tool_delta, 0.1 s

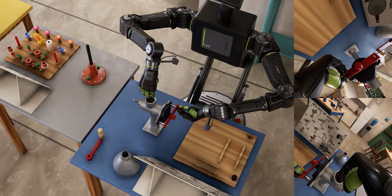R -20 1406 1081, 5 100 -3, -36 -1 -93, 0, tips 21 44 80, 17 48 125, 6 44 74, -10 40 67, -22 38 60. L 111 1506 1074, -86 -2 50, 1 -100 -2, 6, tips 15 -33 124, 23 -56 124, 6 -53 124, -10 -43 56, -22 -42 51. Base. Camera 2475, -3 80 60, 100 3 0

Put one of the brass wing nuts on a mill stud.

R500500500500500500501t500501501i500500500m500500500r500500500l500500500 L502501501500500526494t500489497i500503499m500504498r500500500l501500500 B500500500
